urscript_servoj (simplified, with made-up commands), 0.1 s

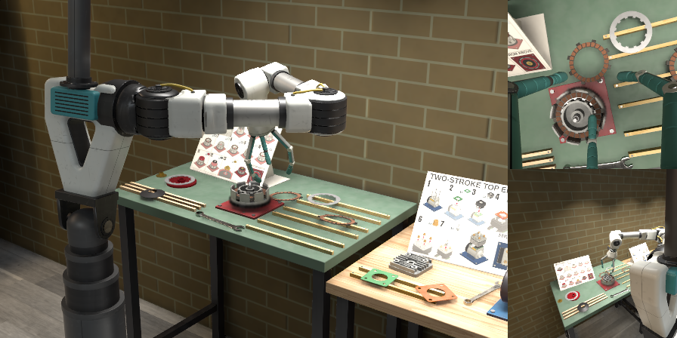R joints 96 65 -87 118 -107 83 16, 533 -254 111, 33 -6 -94, -76 -61 -23, 88, tips 0 -50 200, 44 25 199, -43 25 199. Torso joints 261. Camera -1306 -1212 827, 83 46 -32, 48 -88 -1
servoj([1.6812, 1.1339, -1.5223, 2.0621, -1.8606, 1.4570, 0.2873])
rq_move(127)
set_thumb([0.000, -0.050, 0.200])
set_index([0.044, 0.025, 0.199])
set_middle([-0.043, 0.025, 0.199])
set_torso([0.261])

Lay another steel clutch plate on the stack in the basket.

servoj([1.6425, 1.1938, -1.5190, 1.8969, -1.8672, 1.3593, 0.3531])
rq_move(125)
set_thumb([0.000, -0.051, 0.199])
set_index([0.045, 0.025, 0.199])
set_middle([-0.044, 0.025, 0.199])
